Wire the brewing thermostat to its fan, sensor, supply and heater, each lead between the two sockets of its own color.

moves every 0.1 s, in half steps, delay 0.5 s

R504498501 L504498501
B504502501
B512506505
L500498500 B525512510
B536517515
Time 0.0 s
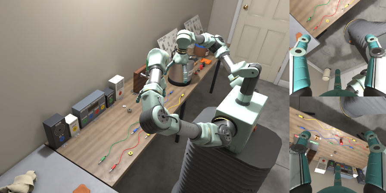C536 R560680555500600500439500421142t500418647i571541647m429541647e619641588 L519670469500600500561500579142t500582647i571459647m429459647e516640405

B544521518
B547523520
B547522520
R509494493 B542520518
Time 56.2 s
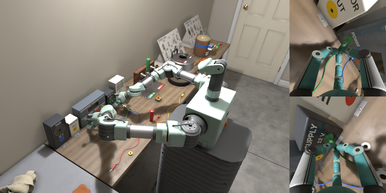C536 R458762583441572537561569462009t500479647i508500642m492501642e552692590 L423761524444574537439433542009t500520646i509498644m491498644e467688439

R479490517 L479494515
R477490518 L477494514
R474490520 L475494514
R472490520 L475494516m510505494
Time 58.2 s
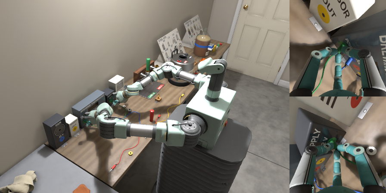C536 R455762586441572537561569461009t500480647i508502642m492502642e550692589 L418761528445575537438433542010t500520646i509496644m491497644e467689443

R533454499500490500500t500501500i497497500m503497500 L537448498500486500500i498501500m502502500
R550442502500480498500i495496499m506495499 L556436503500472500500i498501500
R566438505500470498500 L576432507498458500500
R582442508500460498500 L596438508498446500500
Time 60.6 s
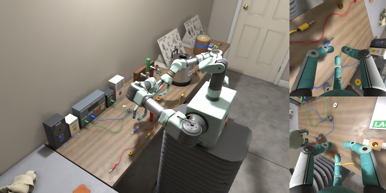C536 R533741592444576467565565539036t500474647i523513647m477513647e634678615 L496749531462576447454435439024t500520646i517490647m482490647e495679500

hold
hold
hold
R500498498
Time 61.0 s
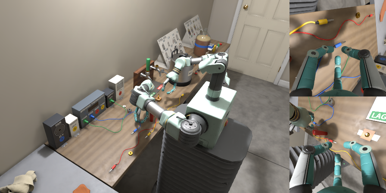C536 R548740597453576455555565553036t500474647i523513647m477513647e644681613 L501760534480576438476435428024t500520646i517490647m482490647e500690504

hold
hold
hold
hold
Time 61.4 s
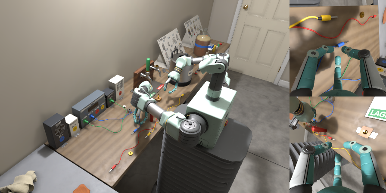C536 R551740599455576454553565554036t500474647i523513647m477513647e646682612 L500764535482577438478436427024t500520646i517490647m482490647e501693505

R499496494 L501498494
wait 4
L500502490500502500500
L497508481
L495518471500506500500
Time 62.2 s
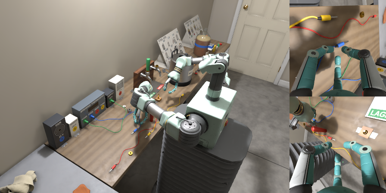C536 R551740599455576454553565554036t500474647i523513647m477513647e645682612 L500764534482577438478436427024t500520646i517490647m482490647e501694505

L492524464500506500500
L492526466500506500500
L493526472500504500500
L495524481
R502498498 L498522486
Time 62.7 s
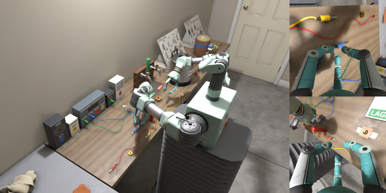C536 R551740598455576454553565554036t500474647i523513647m477513647e645682612 L500765533482577438478436427024t500520646i517490647m482490647e500694504

L499518492
L499512494
hold
Lm500497501
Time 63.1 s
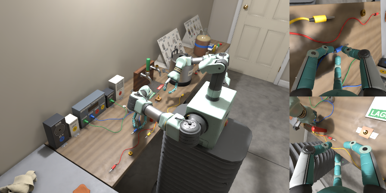C536 R551740598455576454553565554036t500474647i523513647m477513647e645682612 L498768529480577439475436427024t500520646i517490647m482490647e497696501

L499506494i501496501
Lm499495501
Li502495502m499495502
L499504494i502494502m498494502
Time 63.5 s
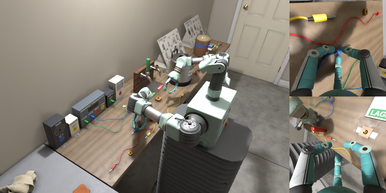C536 R551740599455576454553565554036t500474647i523513647m477513647e646682612 L498771528480577439475436428022t500520646i517493646m483493646e496698500

Li489504500m511504500
Li480509490m520509490
Li481508490m518508490
Lm513505491
Li488502494m512501494
Li488501495m512500495
Li489500495
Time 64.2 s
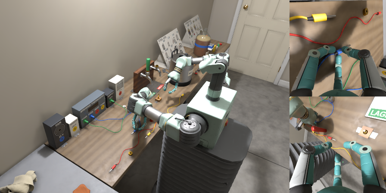C536 R551740599455576454553565554036t500474647i523513647m477513647e645682612 L498772528480577439475436428015t500520646i513495646m488495646e496699500

Li489501495m512500495
hold
hold
L501490496
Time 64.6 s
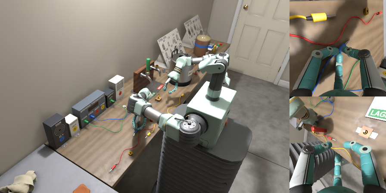C536 R551740599455576454553565554036t500474647i523513647m477513647e645682612 L498772527480576439475436428009t500520646i508499643m491500643e496699500

L499480496500504500500
L493460493500510500500
L488442488500520500500
L475424480500534502500
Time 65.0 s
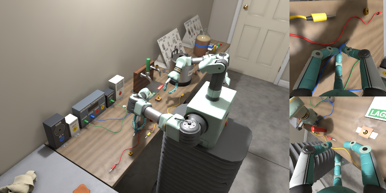C536 R551740599455576454553565554036t500474647i523513647m477513647e646682612 L498772527480576439475436428009t500520646i508499644m491499643e496699500

L462416471498548502500
L442418462498560502500
L425424451496566501500
L406436442496568501500
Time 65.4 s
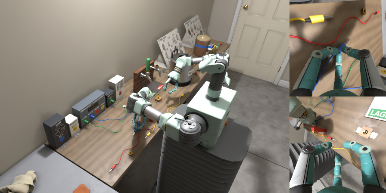C536 R551740599455576454553565554036t500474647i523513647m477513647e646682612 L497769527478576439473436428009t500520646i508499644m491499643e496697499

L394444433498568502500
L384456430498564502500
L379464427497560504500
L375472424497558504500
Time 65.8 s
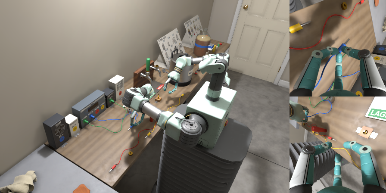C536 R551740599455576454553565554036t500474647i523513647m477513647e646682612 L492759524465576445459435436009t500520646i508499644m491499643e491685495

L373478424497556504500
L373484424500554502500
L373488424500554502500
L371494423500554502500
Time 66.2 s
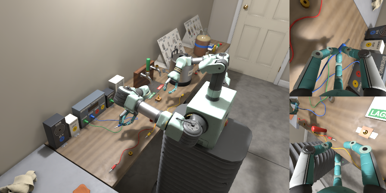C536 R551740598455576454553565554036t500474647i523513647m477513647e646682612 L473749514445575463438434458009t500520646i508499644m491499643e481673481

L369498423499554504500
L369504425499556504500
L371510423501560504500
L375518426501564504500
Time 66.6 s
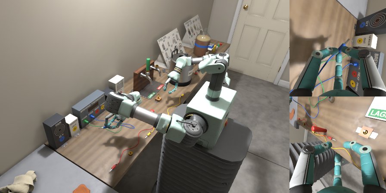C536 R551740598455576454553565554036t500474647i523513647m477513647e646682612 L453746504436574480429432479009t500520646i508499644m491499643e473667461

L378524429501566504500
L389536439501566504500
L400546446502564502500e520564408
L418554458504554503500e514560442
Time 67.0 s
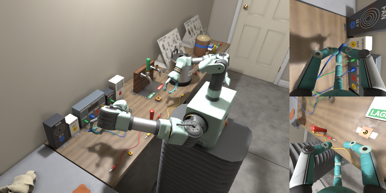C536 R551740598455576454553565554036t500474647i523513647m477513647e646682612 L432746493432573499427432501009t500520646i508499644m491499643e469668435

L434554469504542503500e507548473
L457546480504526503500
L475534492502514502500
L490522496
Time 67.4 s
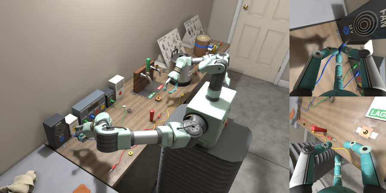C536 R551740598455576454553565554036t500474647i523513647m477513647e646682612 L413751484435572523433431526009t500520646i508498644m491499643e470675412

hold
hold
hold
hold
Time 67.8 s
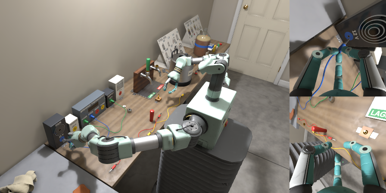C536 R551740598455576454554565554036t500474647i523513647m477513647e646682612 L403759479441571538440430539009t500520646i508498644m491499643e472683404

hold
L502498500
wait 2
L499498504500502498500
L495498505498504498500
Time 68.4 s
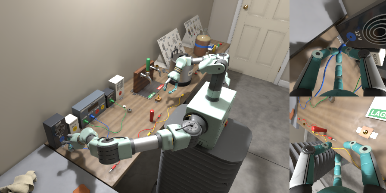C536 R551740598455576454554565554036t500474647i523513647m477513647e646682612 L402761479441571539441430540009t500520646i508498644m491499643e472685405

L490498510499504496500e492502521
L486498512499504496500e490506525
L484498511
L484498511
L487498508
L489498506
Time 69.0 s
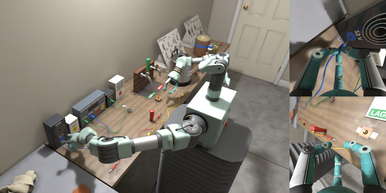C536 R551740598455576454554565554036t500474647i523513647m477513647e646682612 L402762480442572539441430541009t500520646i508498644m491499643e471685406

hold
hold
hold
hold
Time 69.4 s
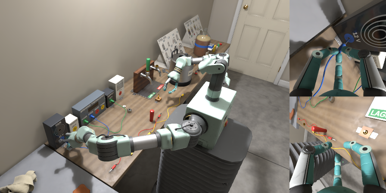C536 R551740598455576454554565554036t500474647i523513647m477513647e646682612 L399762482444573540440431542009t500520646i508498644m491499643e470685409

L500496502
L497494504
L493494507
L488492508
L484492509
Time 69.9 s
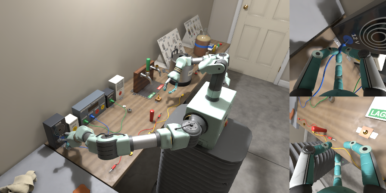C536 R551740598455576454553565554036t500474647i523513647m477513647e646682612 L398762483444573540440431542009t500520646i508498644m491499644e470686411

L482492511
L480492513
L479494515
L479494515
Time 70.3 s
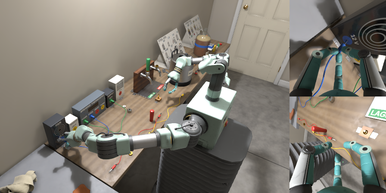C536 R551740598455576454553565554036t500474647i523513647m477513647e646682612 L397762484444573540440432542009t500520646i508498644m491499644e470686411

L477492514i489506494m512504494
L475492518i489508493m512507493
L472492520i489508494m512506494
L470492521502502502500m512507493
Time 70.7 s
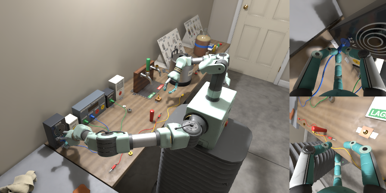C536 R551740598455576454553565554036t500474647i523513647m477513647e646682612 L395761485444573539440432542010t500520646i509496644m492497644e469685414

hold
L490494509
L497498504
L504500501
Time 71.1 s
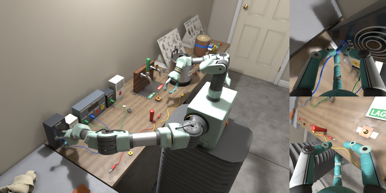C536 R551740598455576454553565554036t500474647i523513647m477513647e645682612 L393761486445574539439432542013t500520646i508492644m491493645e469686417

L508502499
L506500499
Le501512496
Li488505494m511503494
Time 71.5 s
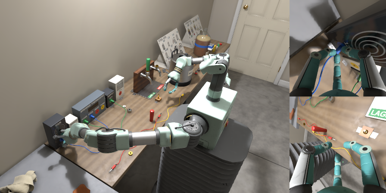C536 R551740598455576454553565554036t500474647i523513647m477513647e645682612 L391760487445574539439433542013t500520646i508491645m491492645e468686419

L502496502i488504494
hold
Lm511502494
Li507496502m491494503
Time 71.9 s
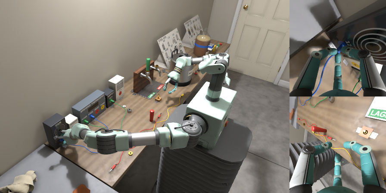C536 R551740598455576454554565554036t500474647i523513647m477513647e645682612 L392761487445573539440432542010t500520646i509495644m491496644e468686418

Li511493502m489492503
L504494501i513493502m487491503
L509490497i508495502m494496502
L517482493i501499500m499500500
L536468492500498500500i498501500m502502500
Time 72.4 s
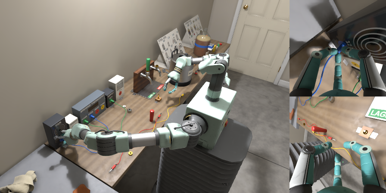C536 R551740598455576454554565554036t500474647i523513647m477513647e646682612 L392761486445573540440432542010t500520646i509495644m491496644e468687417

L558456494500494500500
L585444500500486500500m502501500
L608440508500478500500i499501500
L625440517500468500500e507460485
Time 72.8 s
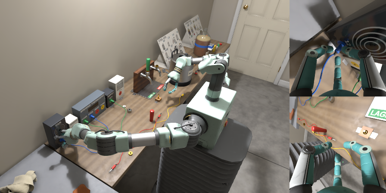C536 R551740599455576454554565554036t500474647i523513647m477513647e646682612 L392761487445573540440432542028t500520646i520489647m480488647e468687417

L636446525500460500500
L640454534500456500500
L644464538500456498500
L645472543498456498500e484458597
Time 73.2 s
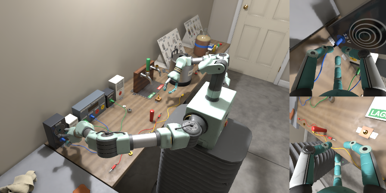C536 R551740598455576454553565554036t500474647i523513647m477513647e646682612 L399756486444573538439432541025t500520646i518489647m482490647e470683411

L647476545498458498500e486454621
L648482547498458498500
L646486549498458498500
L646492549498460498500
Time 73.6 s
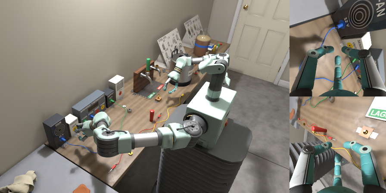C536 R551740598455576454553565554036t500474647i523513647m477513647e646682612 L416748488439573529433432531024t500520646i517490647m483490647e471677409

L646496549498460498500
L646500549498460498500e534476680
L646502551500460498500e547486680
L643504553500460498500e561486677
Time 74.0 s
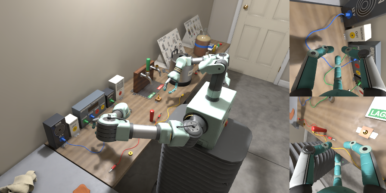C536 R551740598455576454554565554036t500474647i523513647m477513647e646682612 L441743495434574512427433513024t500520646i517490647m483490647e469670425

L641508552500460500500e567502666
L642514550500458498500e572518652
L641520552500456498500
L639526552500454498500
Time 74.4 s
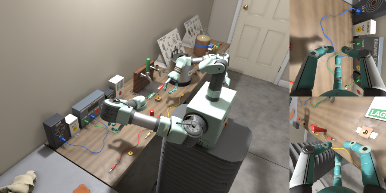C536 R551740599455576454554565554036t500474647i523513647m477513647e646682612 L461743502433575500425433499024t500520646i517490647m483490647e470667451

L637534552500452498500
L632546549500450498500
L622556545502448498500
L605566538502452498500
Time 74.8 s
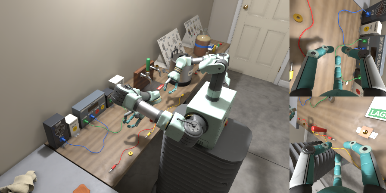C536 R551740599455576454554565554036t500474647i523513647m477513647e646682612 L486744511436575484428434481024t500520646i517490647m483490647e481665477

L584568528502458498500
L558562518502470498500
L535548508
L518530503500492498500
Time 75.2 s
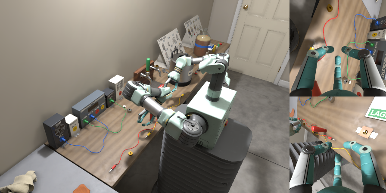C536 R551740599455576454553565554036t500474647i523513647m477513647e645682612 L505748518441575470433434465024t500520646i517490647m483490647e493674497

hold
hold
hold
hold
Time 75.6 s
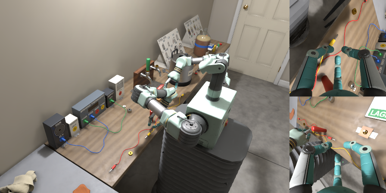C536 R551740599455576454553565554036t500474647i523513647m477513647e645682612 L523760524452576456445435448024t500520646i517490647m483490647e503688506

hold
hold
L499496496
hold
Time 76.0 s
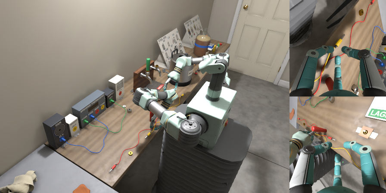C536 R551740598455576454553565554036t500474647i523513647m477513647e645682612 L525764525455576454446435446024t500520646i517490647m483490647e504692507

hold
L499498496
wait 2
L497504493502498500500
L492510488
L483520481502494500500
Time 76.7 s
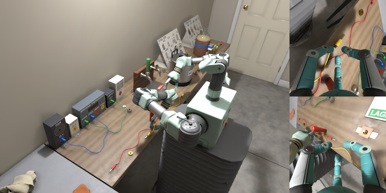C536 R551740599455576454553565554036t500474647i523513647m477513647e645682612 L525764524455576454446435446024t500520646i517490647m483490647e504691507

L478526476
L480528476500494500500
L485526481500496500500
L492524487
L495520491
L497516493
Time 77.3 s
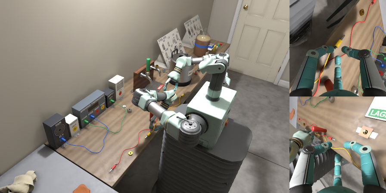C536 R551740599455576454553565554036t500474647i523513647m477513647e645682612 L523765523455577454447436445024t500520646i517490647m483490647e503693506

L497512495
L497510495
Li501497501m499497501
Li501495502m498495501
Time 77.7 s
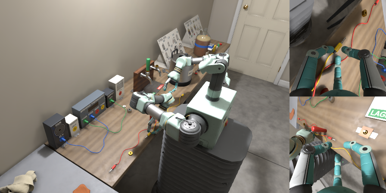C536 R551740598455576454553565554036t500474647i523513647m477513647e645682612 L521770520456577453448436444024t500520646i517490647m483490647e500696504

Lm498494502
Li502493502m497493502
Li502492503m497492503
Li489503501m510502501
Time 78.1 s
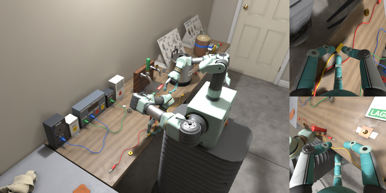C536 R551740599455576454553565554036t500474647i523513647m477513647e645682612 L521772520456577453448436443021t500520646i516493645m484494645e500698503

Li480508491m520508491
hold
Li489503493m512503493
Li489500495m512500494
Lm512499495
hold
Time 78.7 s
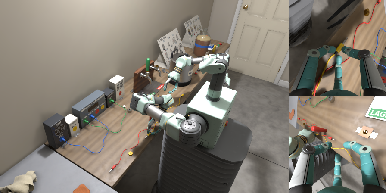C536 R551740598455576454553565554036t500474647i523513647m477513647e645682612 L520772520456577453448436443020t500520646i516494645m484494645e500698503

hold
hold
hold
L495484493
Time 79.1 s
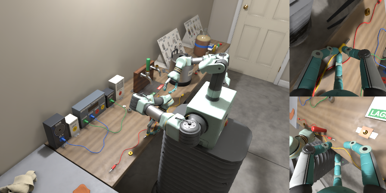C536 R551740599455576454554565554036t500474647i523513647m477513647e645682612 L520773520456577453449436443009t500520646i509499644m491499644e500698503

L488470490
L472450485500504500500
L456440482500508500500
L440440484500514500500
L427448490500518500500
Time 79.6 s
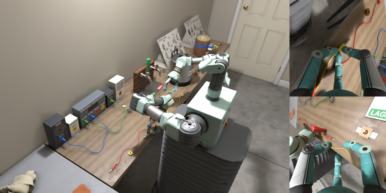C536 R551740599455576454553565554036t500474647i523513647m477513647e645682612 L520772520456577453448436443009t500520646i509498644m491498644e500698503

L416466496500520500500
L411484501500522500500
L410508505500522500500
L416528506500522500500
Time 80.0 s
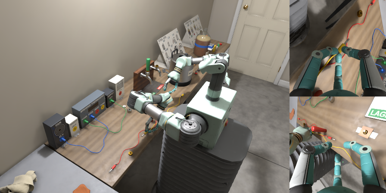C536 R551740599455576454553565554036t500474647i523513647m477513647e645682612 L515766518455577454447436445009t500520646i509498644m491497644e497693501

L432542509500518502500
L448548507500512502500
L469542505
L481532503502504500500
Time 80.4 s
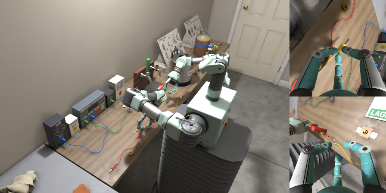C536 R551740598455576454553565554036t500474647i523513647m477513647e645682612 L502761518451577459441436451009t500520646i509498644m491497644e491685495

L492518501
hold
hold
hold
